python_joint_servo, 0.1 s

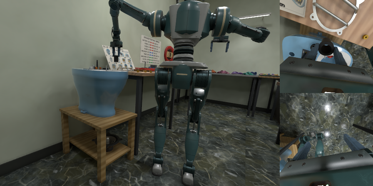R joints 57 67 -39 126 92 -114 55, 347 -298 1023, -1 0 -100, 0 -100 0, 110. L joints 48 126 -77 108 108 -63 -34, 177 597 945, 1 0 -100, -25 -97 0, 48. Torso joints 394. Base. Camera -1066 19 846, 95 25 -18, 27 -96 5
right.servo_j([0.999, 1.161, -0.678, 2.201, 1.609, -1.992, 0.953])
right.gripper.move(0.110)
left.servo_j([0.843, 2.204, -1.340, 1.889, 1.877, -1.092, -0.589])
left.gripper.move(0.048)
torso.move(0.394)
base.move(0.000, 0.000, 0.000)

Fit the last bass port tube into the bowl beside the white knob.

left.servo_j([0.884, 2.285, -1.450, 1.834, 1.915, -1.076, -0.739])
left.gripper.move(0.035)
